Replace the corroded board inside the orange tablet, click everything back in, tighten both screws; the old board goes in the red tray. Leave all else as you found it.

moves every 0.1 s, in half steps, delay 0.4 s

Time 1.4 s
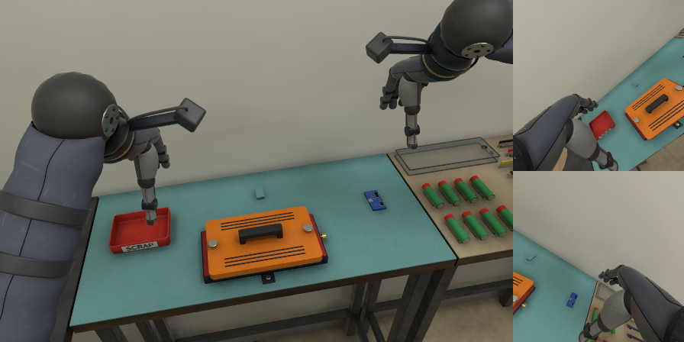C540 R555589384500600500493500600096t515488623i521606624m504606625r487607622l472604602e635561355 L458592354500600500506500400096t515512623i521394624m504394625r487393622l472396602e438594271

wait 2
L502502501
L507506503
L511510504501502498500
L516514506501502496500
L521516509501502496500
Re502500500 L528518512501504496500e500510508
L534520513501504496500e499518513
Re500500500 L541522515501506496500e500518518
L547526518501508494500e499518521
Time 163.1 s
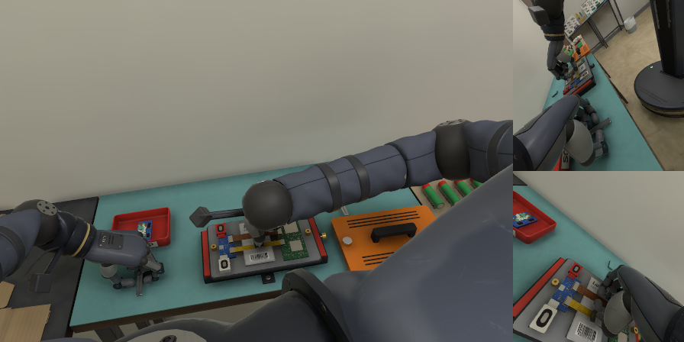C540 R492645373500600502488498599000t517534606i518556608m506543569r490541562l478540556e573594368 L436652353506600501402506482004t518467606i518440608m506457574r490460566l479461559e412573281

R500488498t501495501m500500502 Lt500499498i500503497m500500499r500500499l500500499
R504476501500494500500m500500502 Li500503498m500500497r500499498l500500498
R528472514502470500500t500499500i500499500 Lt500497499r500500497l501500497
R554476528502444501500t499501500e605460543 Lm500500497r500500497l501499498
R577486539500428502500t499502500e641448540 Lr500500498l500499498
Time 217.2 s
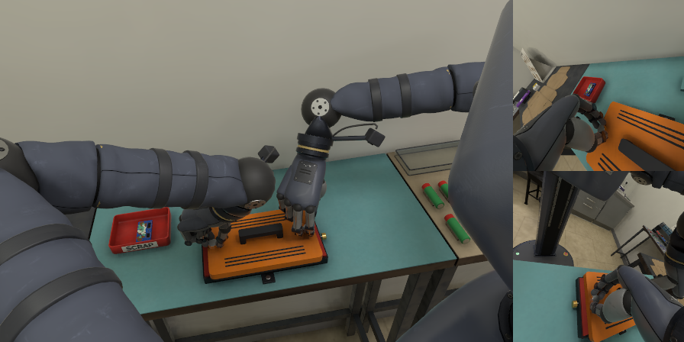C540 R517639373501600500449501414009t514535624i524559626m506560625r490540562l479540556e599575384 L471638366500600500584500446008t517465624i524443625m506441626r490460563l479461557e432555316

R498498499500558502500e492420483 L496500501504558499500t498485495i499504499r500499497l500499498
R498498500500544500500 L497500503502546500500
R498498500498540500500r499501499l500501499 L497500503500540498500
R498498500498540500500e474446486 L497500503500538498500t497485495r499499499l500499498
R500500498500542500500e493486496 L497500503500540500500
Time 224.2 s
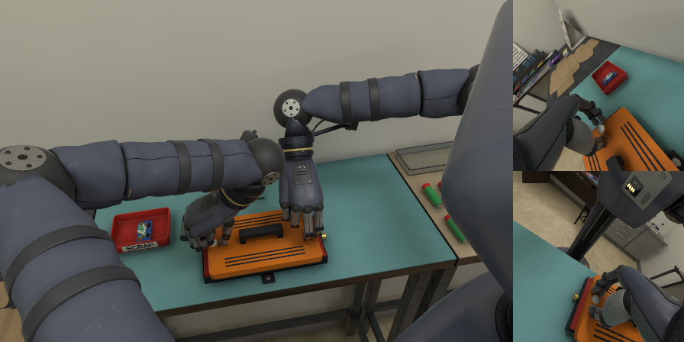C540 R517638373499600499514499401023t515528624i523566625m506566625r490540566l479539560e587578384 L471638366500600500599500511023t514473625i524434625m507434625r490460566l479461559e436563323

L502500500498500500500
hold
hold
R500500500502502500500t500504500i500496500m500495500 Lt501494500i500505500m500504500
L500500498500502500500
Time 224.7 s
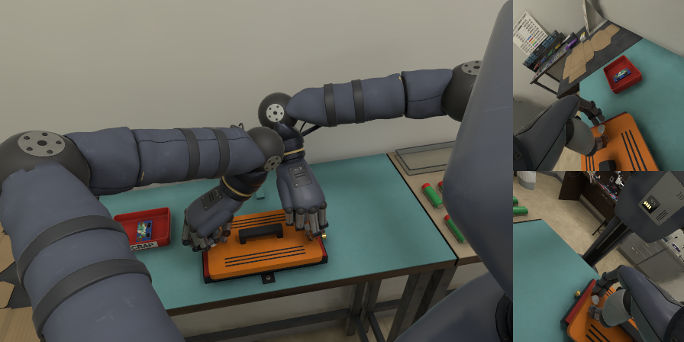C540 R517638373500600500533500406023t515528624i523566625m506566625r490540566l479539560e580577383 L471638366500600500596500529023t514473625i524434625m507434625r490460566l479461559e440560325

R500500500500502500500t500504500i500496500m500495500 L500500500500504500500t500494500i500505500m500504500
R500500500500504500500t500504500i500495500m500495500 L500500500502504500500t500495500i500505500m500504500
R500500500500508500500m500497500e506496501 L500500500500506500500t500500499i500505500m500504500
R500500500500516500500t500501500i500495500m500500499e511494502 L500500500500516500500i500505500m500499500
R500500500500550500500t500502499i500499499m500497498 L500500500500550500500t500494498i499501499m500501499
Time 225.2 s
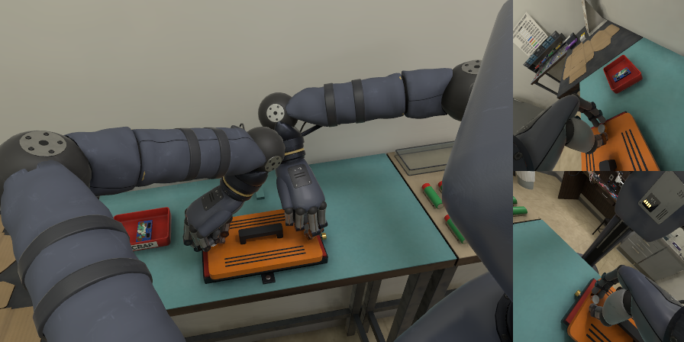C540 R517638373500600501532501405016t515531624i523563625m506561625r490540566l479539560e580577383 L471638366500600500596500529015t515468625i524438625m507438625r490460566l479461559e441560326

R500500500500586500500t501507498i500497499m500494498r500500498l500500498e573498505 L500500500500586500500t501487497i499502498m499503498r500500498l500500498e472474470
R502500500500604500500t501511497i499496498m500493498r500500497l501500497 L500498500500604500500t501484496i499504498m499506498r500500497l501500497
R500500500500608500500t502511497i499494498r500500497e600490497 L500498498500606500500t501484495i499506498m500506498r500500497
R500500500500608502500t502512496m499493497r500500497l501501497e592476490 L496500499502608500500t500486495m500507497r500500497l501499498
R500500500500606502500t503513496i499494498m499492497r500500497 L496500501502606500500t499486495r500500497l501500498e438492422
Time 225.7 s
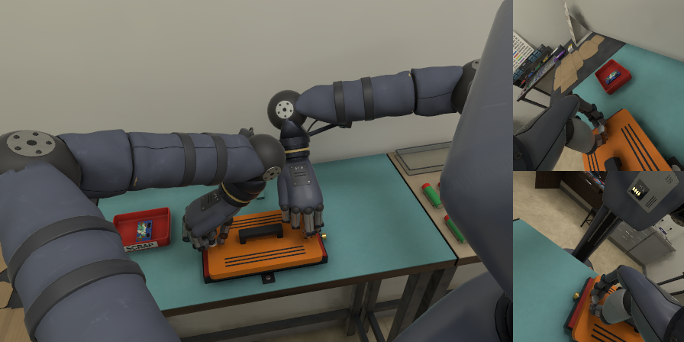C540 R517638373501600501505501400011t515533624i524559625m506560625r490540566l479539560e585576383 L471638366500600500600500502011t515467624i524442625m507439625r490460566l479461559e439559324

R500498500499598502500r500500497l500500498 L496500501502598500500r500500497l500500498
R498500500499590502500r500500497l500500498 L496500501502592500500t498486496m500506498r500500497l500500498e440518420
R498500500500578502500e514422482 L496500501502578500500
R498500500500558500500t501513496r500501497l500501498 L497500503502558500500i499504499r500499497l500499498e468516450
R498500500500546500500 L497500503502544500500
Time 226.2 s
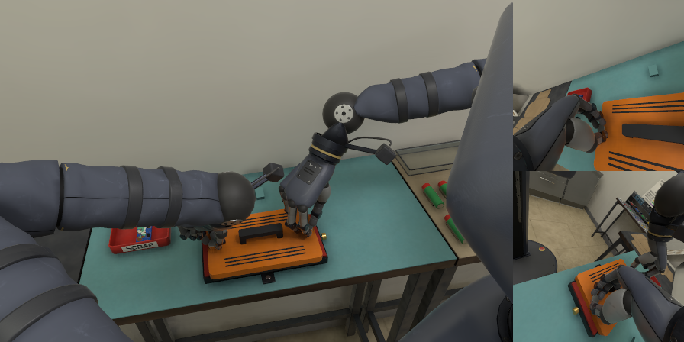C540 R517638373501600500420501440009t515535624i524558625m506559625r490540561l479540555e608571382 L471638366500600500558500419008t517465624i524443625m506440625r490460561l479460555e426554309

R500500500500542500500 L497500503500540500500
R500500500498540500500m500494497r499501499l500501499e476448485 L497500503500540500500t497486495r499499499l500499499
R500500498498540500500t501510497i499496499m500495498e497492497 L497502503500542500500
R500500500500544500500t501509497m500496498r500501499l500501499e519536510 L497502505500544500500
R500500500500546500500t502510497m500494498r500501499e526564516 L497502505500544498500m500506497r500499499l500500499
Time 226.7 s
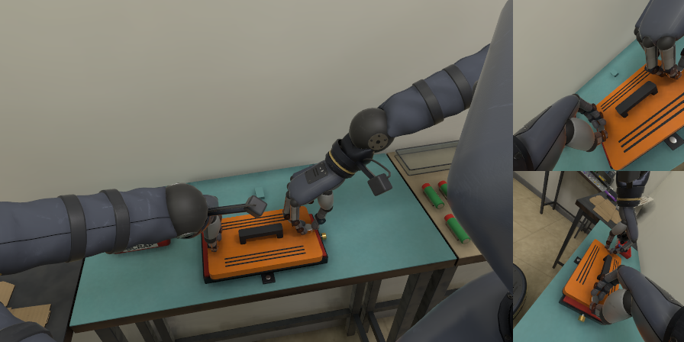C540 R517638373501600500400501494009t515534624i524558625m506558625r490541557l479541552e611553378 L471638365500600500503500400008t516465625i524443625m506440625r490459558l479459552e415557293

R499500502500548500500t503512496i498495498m500493497e523570517 L497502503500546498500
R499500502500548500500t503513496i498494498 L497500505500546500500
R499500502500550500500r500501500 L497500505500546500500e493516497
R499500502500550500500t502511497i499495498m500494497 L497502505502548500500e480556492
R499500502500550500500t501508498i499496499m500495498 L497502505501550498500e475576490
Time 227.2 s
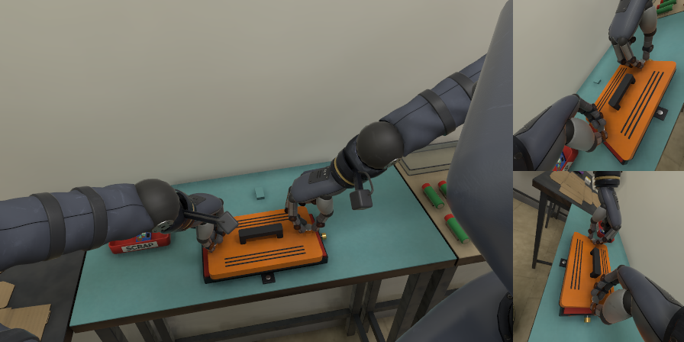C540 R517638373500600500405500532009t514535624i524558625m506559626r490542556l478542551e611554378 L471638365500600500464500407008t516465625i524443625m506441625r490458556l478458551e415554289

R499500502500550500500t502509497i499496498 L497502505500550498500
R500500502500556498500t502512496i499495498m500494497 L497502507500556498500
R500502502500572498500t502514495i499494498 L499502506500570500500t496486495r500499500
R499502502500586498500 L499502506500584500500
R499502502500596500500t501511496i499495498e402506501 L499502506500596498500e526532566
